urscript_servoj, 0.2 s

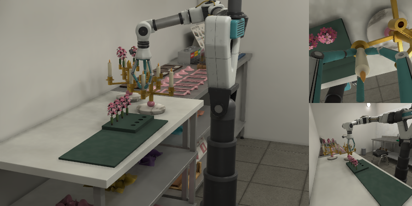R joints 102 64 -115 88 -87 75 -22, 528 -392 166, 2 -4 -100, -71 -71 1, 17, tips 0 -15 199, 14 8 199, -12 6 200. Torso joints 482. Base. Camera -466 1800 728, 38 -89 -26, -92 -39 0
servoj([1.7773, 1.1223, -2.0084, 1.5396, -1.5246, 1.3154, -0.3877])
rq_move(230)
set_thumb([0.000, -0.015, 0.199])
set_index([0.014, 0.008, 0.199])
set_middle([-0.012, 0.006, 0.200])
set_torso([0.482])
set_base([0.000, 0.000, 0.0000])

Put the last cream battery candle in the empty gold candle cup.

servoj([1.7761, 1.1223, -2.0089, 1.5388, -1.5248, 1.3146, -0.3882])
rq_move(231)
set_index([0.015, 0.009, 0.199])
